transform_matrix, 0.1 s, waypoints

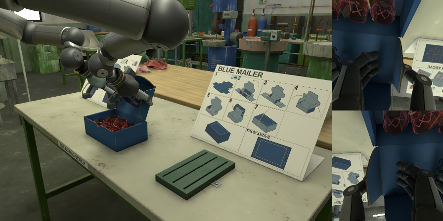R 558 -93 930, 75 9 -66, -9 100 3, 42, tips 0 -31 145, 23 28 146, 0 29 147, -23 29 146. L 553 64 932, 75 -4 -67, 1 100 -4, 41, tips 0 30 145, 23 -28 147, 0 -29 147, -23 -28 147. Base. Camera -26 -822 1220, 65 68 -33, 72 -69 -1
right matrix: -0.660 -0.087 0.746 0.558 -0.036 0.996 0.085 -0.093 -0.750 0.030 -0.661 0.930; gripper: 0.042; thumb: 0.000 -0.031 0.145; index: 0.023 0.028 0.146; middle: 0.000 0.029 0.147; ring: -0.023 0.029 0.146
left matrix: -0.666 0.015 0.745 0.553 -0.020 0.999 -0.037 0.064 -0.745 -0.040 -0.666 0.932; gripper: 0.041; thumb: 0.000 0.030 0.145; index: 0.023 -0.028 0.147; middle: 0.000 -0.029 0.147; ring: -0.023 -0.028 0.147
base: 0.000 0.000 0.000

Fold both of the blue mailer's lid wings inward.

right matrix: -0.657 -0.103 0.747 0.558 -0.041 0.994 0.101 -0.091 -0.752 0.035 -0.658 0.931; gripper: 0.027; thumb: 0.000 -0.025 0.143; index: 0.023 0.028 0.147; ring: -0.023 0.028 0.146
left matrix: -0.664 0.028 0.747 0.552 -0.016 0.999 -0.052 0.063 -0.747 -0.046 -0.663 0.932; gripper: 0.027; thumb: 0.000 0.025 0.144; index: 0.023 -0.029 0.147; ring: -0.023 -0.029 0.147
base: 0.000 -0.001 0.000
